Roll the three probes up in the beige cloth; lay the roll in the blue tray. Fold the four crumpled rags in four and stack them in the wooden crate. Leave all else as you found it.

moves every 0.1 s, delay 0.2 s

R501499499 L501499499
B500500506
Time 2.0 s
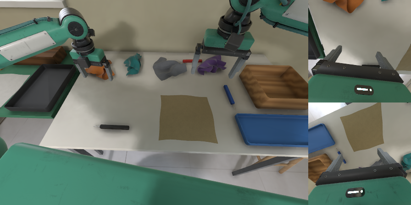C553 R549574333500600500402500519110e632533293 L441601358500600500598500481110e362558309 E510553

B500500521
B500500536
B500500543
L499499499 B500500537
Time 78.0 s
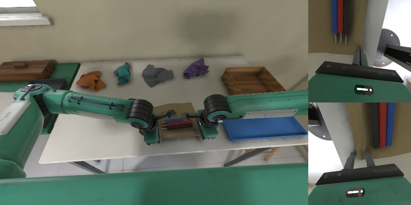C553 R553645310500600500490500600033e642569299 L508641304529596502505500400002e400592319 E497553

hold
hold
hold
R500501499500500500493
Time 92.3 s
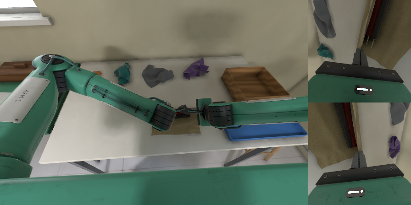C553 R552638338493575565493434575002e645573294 L505637334494575565507566425002e425572331 E497553

hold
hold
hold
R500499497494500499500 L499500496495499499500
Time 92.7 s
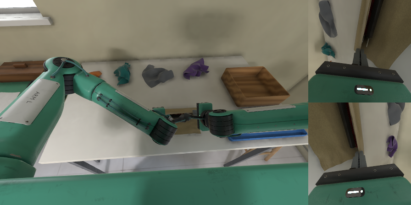C553 R552638337493574567493433574002e645574293 L505639332493571570506570429002e428574331 E497553

R500499494487500498500 L500501493489499499500
R499500492484500498500 L500502491485500498500
R499502491486500498500 L499502492484500498500
R500502493491500499500 L499501494490500498500
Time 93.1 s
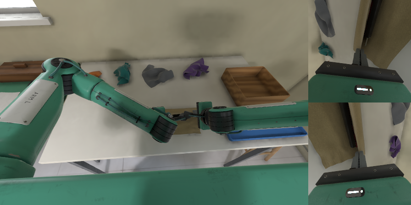C553 R552638336495583555492444583002e644571295 L506640330494580560508560420002e424575331 E497553

hold
L500499498
hold
hold
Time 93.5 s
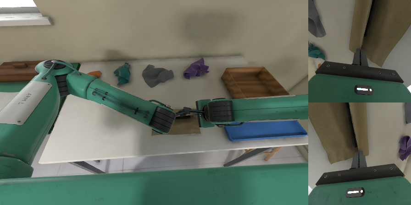C553 R553639334495587548491451587002e644570295 L506640329495585552508553415002e422575330 E497553

hold
R499498498500500500516 L499498498500500500516
R499496497499500500528 L499496497499500500528
R500494494495500499500 L500494494494500500500
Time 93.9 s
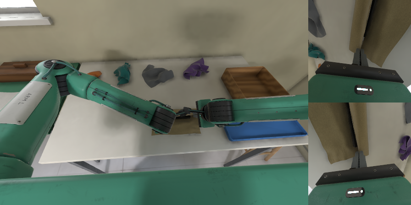C553 R553639334495587548492451587002e644570295 L506640329495585552508553415016e422575330 E497553

R500491491490500498511 L500491491489500499504
R500488487485500498500 L499488488485500498500
R500486484483500498500 L499486486483500498500
R500487481482500498500 L500488484482500498500e491498498
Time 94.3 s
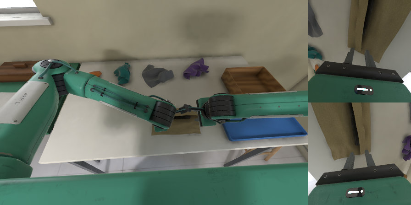C553 R553636330497593536491464593034e644566296 L506636325496592540509540409034e419575330 E497553

R500492480481500498500 L501493482482500498500
R500499479481500498500e496493507 L501499483482500498500
R500505481483500498500 L500505485483500498500
R500510485487500498500 L500510489487500498500
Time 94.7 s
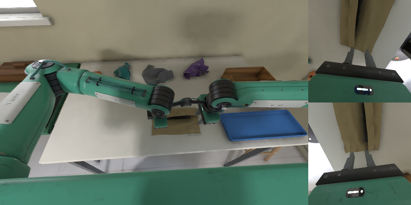C553 R553633322499600507490493599034e643563298 L506634318498599511509511401034e416576329 E497553

R500512490491500499500 L500513492491500499500
R500508494 L499509495
hold
hold
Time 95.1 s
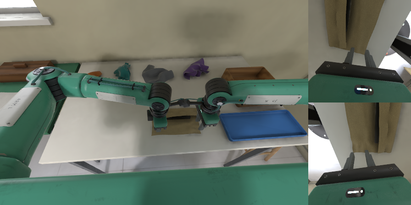C553 R553637318500600496490504599034e642564300 L506638315499600500509500400034e414581327 E497553

hold
R499501502505500500500 L499501505508499500497
R499504504510500501497 L498503511515499501497
R499505504512500501500 L498503515519499502500
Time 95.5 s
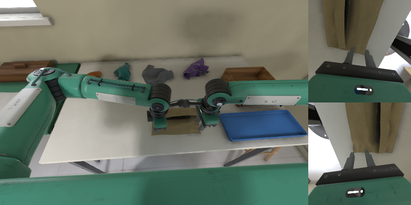C553 R553638319500600501490499600034e642564300 L506639317499600507510507401031e414580327 E497553

R499504507513499501500 L498503516519500503500
R498503519515499502500 L498503512519500503500
R498503528518500502500 L499503508519500502500
R498503523519501502500e503505497 L499503507519500502500
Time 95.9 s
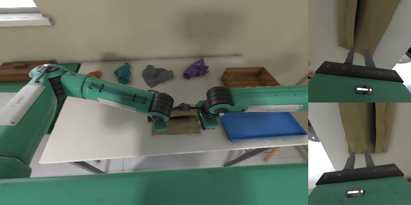C553 R553640325498598521490479597031e643566298 L506641323496594534510535407031e418578329 E497553

R498503513519500502500 L499502508517500502500
R499503508519500502500 L498501511510500501500
R499502507517500502500 L498500514504500500500
R498501511511500501500 L498500516e496494500
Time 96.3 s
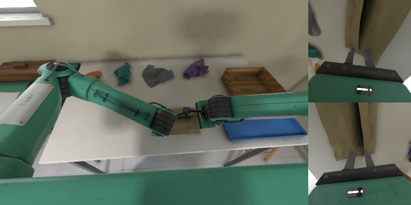C553 R553641331496590544491456589031e644570296 L506641327494586551509552415031e423577330 E497553

R498500514 L498499514e495492501
R498499516 L498499509e497496500
R499499514
R499498508
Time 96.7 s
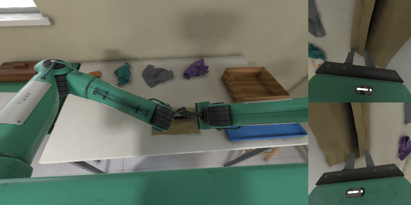C553 R553642337495585552491448585031e644571296 L505641332494585552509552415031e421575330 E497553

L500499498
hold
hold
R499499499500500500491 L499499499500500500491
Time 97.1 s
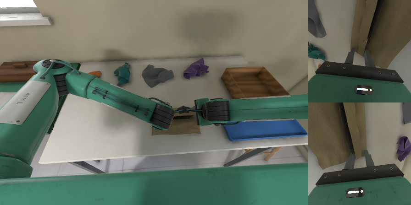C553 R553641339495585552491448585031e644571296 L505641332494585552509552415031e421575330 E497553

hold
hold
hold
hold
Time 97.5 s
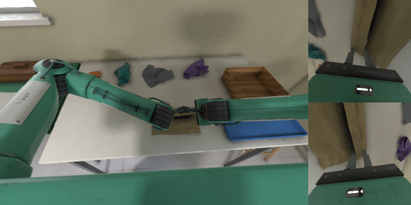C553 R553641339495585552491448585022e644571296 L505641332494585552509552415022e421575330 E497553

hold
R499499499500500500492 L499500499500500500492
R499500499
hold
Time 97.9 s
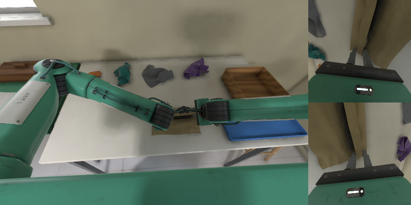C553 R552641339495585552491448585014e644571296 L505641332494585552509552415014e421575330 E497553

hold
R499499499500500500486 L499499499500500500486
hold
hold
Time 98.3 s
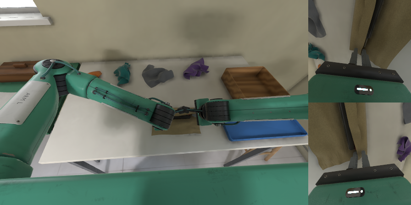C553 R552642339495585552491448585002e644571296 L505642332494585552509552415000e421575330 E497553

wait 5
R500494504495500499500 L500495497
R499489509490500499500 L500492495500500500516
R498488513486500498500 L500492492
R498490514485500498500 L499494489500500500522
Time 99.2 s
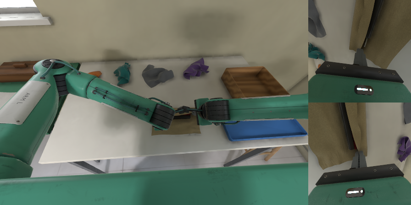C553 R553640340495588548491452587002e643569298 L505640332494585552509552415000e421574330 E497553

R499493516483500498500e487485517 L500496488
R499496517482500498500 L500499488
R498500517482500498500 L500502489
R498503515483500498500 L500503491
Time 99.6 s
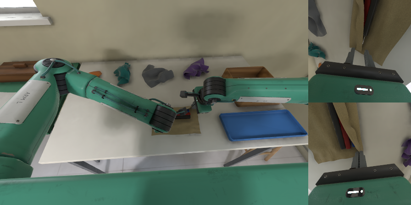C553 R552637348498597523490477597002e638562304 L505638327494585552509552415030e422574330 E497553

R498502508490500499500 L500502494
R499500502
hold
R500499498500500499500
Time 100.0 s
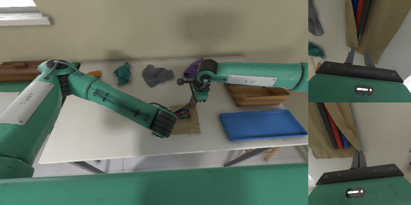C553 R552638352499600507490493599002e634562309 L506639324494585552509552415030e424576330 E497553

hold
hold
L502503505506500500500
R499499499 L504505509511500501500
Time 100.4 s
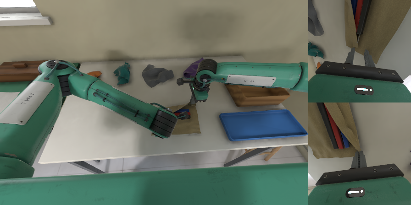C553 R552638352500600507490493599002e634562309 L506639325494585552509552415030e424576330 E497553

L503504510511500501500
L501501510508500501500
L498499510
L498498509502500500500
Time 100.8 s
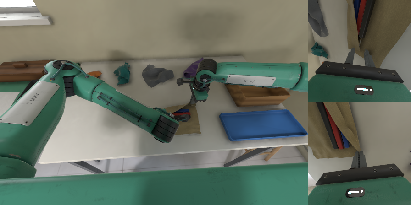C553 R552638352500600507490493599002e633562309 L507641329493577563508563423030e428576331 E497553

L498496508
L499494506500500500496
L499493504e498491501
L499494503e498492501
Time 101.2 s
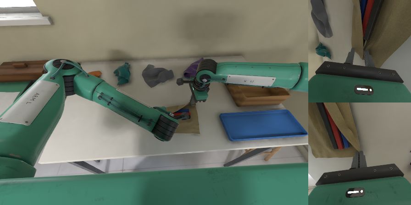C553 R552638352500600507490493599002e634562309 L507640332493576564508565424030e427575331 E497553

L499496501
L499498500
hold
hold
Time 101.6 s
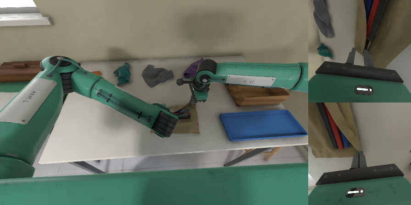C553 R552638352500600507490493599002e634562309 L507639334493577564508564424026e426573331 E497553

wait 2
L499502501500500500497
L499505503
L499506501500500500491
L500505498500500500477
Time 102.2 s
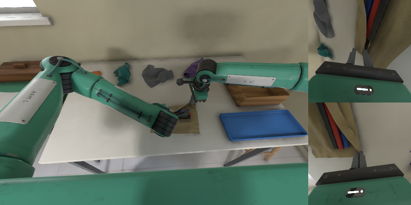C553 R552638352500600507490493599002e634562309 L507640335493577564508564424023e426573331 E497553

L500505496
L499504496
L499502497
hold
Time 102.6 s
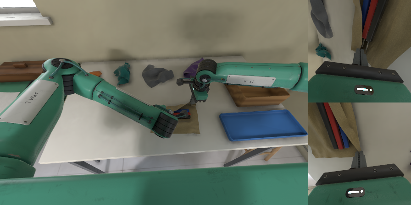C553 R552638352500600507490493599002e633562309 L507642334493577564508564424002e427575331 E497553

hold
hold
R499499499501500501500 L498492501496500499500
R499499499503500501500 L496486504491500498500
R499499500506500500500 L496484509488500498500
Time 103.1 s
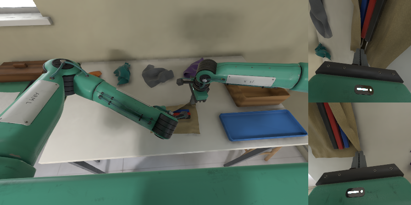C553 R552638352499600508490492599002e634562309 L506641334493578562508563423002e426574331 E497553

R499499500508500500500 L497485514487500498500
R499499501508500501500 L499487519487500498500
R499499502508500501500 L499492523487500498500
R499499504509500501500 L498497526488500498500
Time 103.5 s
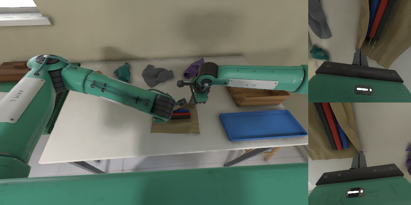C553 R552638353498598518490482598002e636563307 L506636340495588547509547412002e418570330 E497553

R499500506510500501500 L497502527491500498500
R499502508509500501500 L497506525495500499500e497501499
R499503509507500501500 L498510523e500501500
R498504512505500501500 L498511520
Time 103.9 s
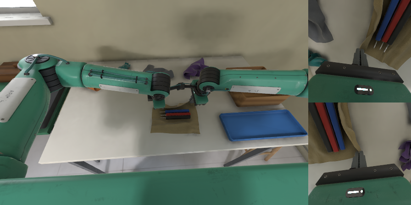C553 R552639356497595531490468594002e637564305 L505637352496594534510534407002e415570329 E497553

R499506512502500500500 L498511516500500500500
R498507507498500500500 L499510509497500499500
R499508502494500499500 L499509502494500499500
R499508497488500498500 L499507496489500499500
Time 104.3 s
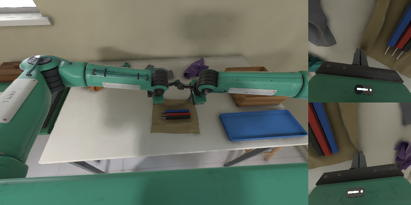C553 R552642360497594533490467594002e636566306 L505642358496595532510532406002e415572329 E497553

R500507495484500498500e487496513 L500506494484500498500
R500504495482500498500 L500505494482500497500
R500504494483500498500 L500504495483500497500
R499505495487500499500 L499505497488500499500
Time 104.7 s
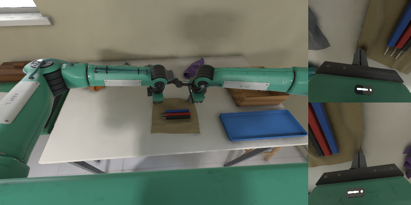C553 R552644359499599513490487599002e632564311 L505644357499599513510513401002e416575329 E497553

R499505497492500499512 L499506498493500500512
R500505501 L499506500496500500500
R500505504499500500522 L499505503498500500515
R499501506 L499500505
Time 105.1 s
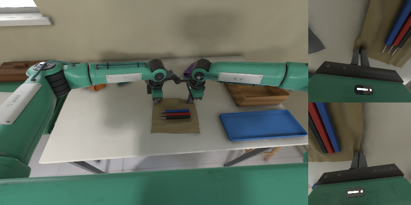C553 R552645359500600500490500599023e629565314 L505645357500600500511500401022e417577329 E497553

R499501506500500500512 L499500505500500500509
R499502507 L499500505
R500501506 L499499505
R500496503 L499494503
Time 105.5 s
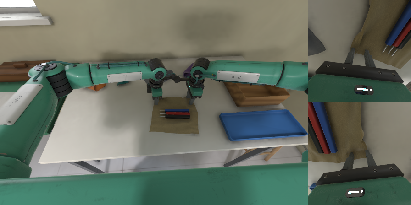C553 R551645362500600500490500599037e627565315 L505645359500600499511499401031e417577329 E497553

R500490500 L499488501
R499480496 L500479497e499486502
R500474494 L500474494e499486502
R500481495 L499481495e499491501
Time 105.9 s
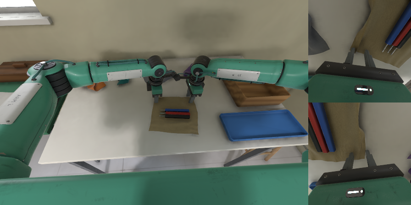C553 R551641362500600500490500599037e628563314 L505641359500600499511499401031e417574329 E497553

hold
R499499499
hold
R501498496 L500499498501500500497
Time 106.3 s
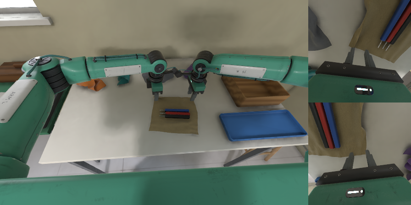C553 R552637361500600500490500599037e629561314 L505637359500600500511500401031e416572329 E497553

R510492484 L503500491501502500500
R520487472 L506502485500503500497
R525486466 L509503481500503500500
R523488466500499500500 L509503481500503500500
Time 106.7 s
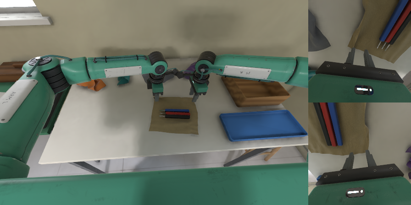C553 R556634355500600500490500599037e634560308 L506637356500600500508500400025e417572329 E497553

R517491468500493500500 L508504481500504500500
R513494470499486499500e516496481 L507504482500504500494
R509497472499483499500e512497484 L507503482500503500500
R507498473500483500500e512499484 L507502483500503499500
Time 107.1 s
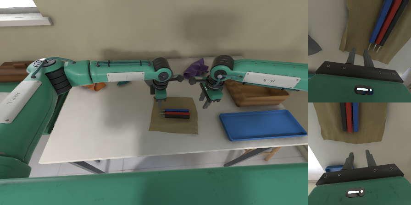C553 R564631340500600500477500597037e644559297 L510639347499600500503500400019e419574330 E497553

R507499473500483500500e512500484 L504501489
R507499473500483500500e510500484 L501500495
R506499473500483500500e510500484
R506499475500484500500
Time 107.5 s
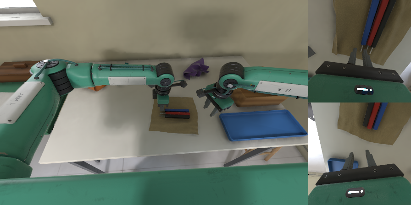C553 R567631329500600500453500588037e649558290 L512640344500600500500500400019e419575330 E497553

R503499484500490500500
R501499493499496500500
R499500499
hold
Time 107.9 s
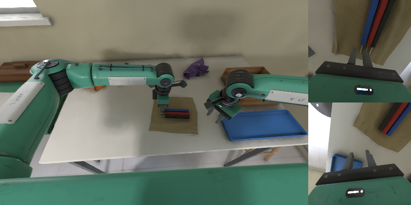C553 R569631324500600500442500582037e651558285 L512640344500600500500500400019e419575330 E497553

R499499499 L500500499
L501503498500501500500
L502507498
L501508498500501500500
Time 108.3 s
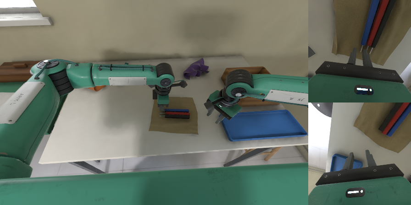C553 R569631324500600500442500582037e651558285 L512641344500600500500500400019e420575330 E497553

L500506499
L499505499
L499505499500500500493
L499503497
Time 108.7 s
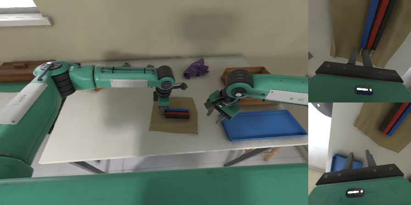C553 R569631324500600500442500582037e651558285 L513644343500600500499500400019e421577329 E497553

L499500496500500500481
L499499496
L499499497
hold
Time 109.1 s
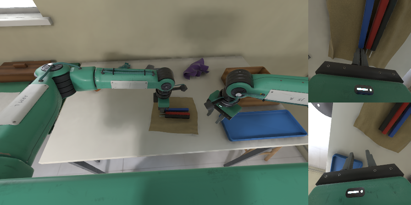C553 R569631324500600500442500582037e651558285 L513645342500600500499500400002e420578329 E497553

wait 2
L499493499
L499487499
L499485499
L500487498
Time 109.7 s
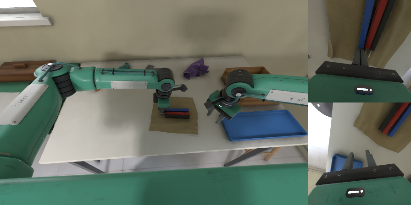C553 R569631324500600500442500582037e651558285 L513643342500600500499500400002e420577329 E497553

L500491493e500494501
L500495487e500495501
L500498484500501500500
L500499484
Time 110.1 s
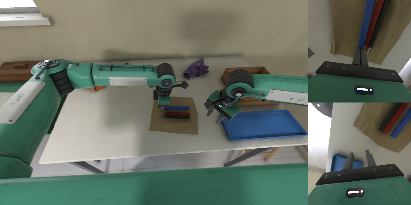C553 R569631324500600500442500582037e651559285 L513639340500600500499500400002e420574330 E497553

L499500490
hold
hold
hold
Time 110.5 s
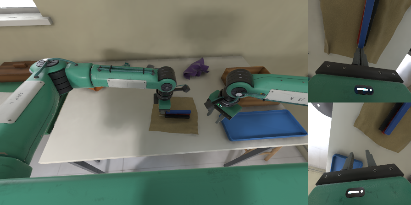C553 R569630324500600500442500582037e651558285 L513639336500600500498500400002e420574330 E497553

L500501499500502500500
L500503498500503500500
L499503499
L499502499
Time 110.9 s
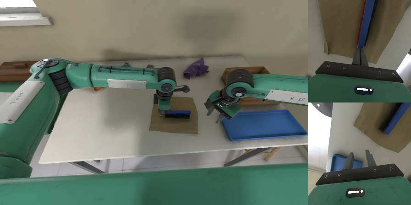C553 R569631324500600500442500582037e651558285 L513640336500600499496499400002e420574330 E497553

L499501499
L499500499501500500513
hold
hold
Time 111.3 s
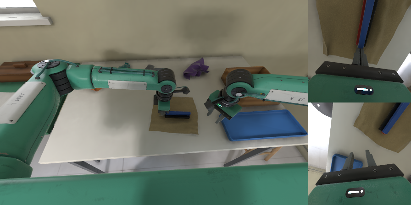C553 R569631324500600500442500582037e651558285 L513640336500600500496500400013e420575330 E497553

hold
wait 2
R498499498501497499500 L497489497
R498499497501493499497 L494480495500499500500
R497499496500492500500 L491480493500492500500
